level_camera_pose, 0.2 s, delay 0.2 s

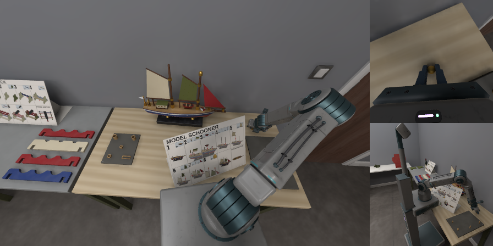R 467 785 596, 19 86 46, 92 0 -39, 20. Base. Head -7 51. Camera 801, 0 78 63, 100 0 0
R617696399519586546592500461020 B500500500 E500500

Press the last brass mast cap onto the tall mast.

R617694399520586546592500461000 E500499
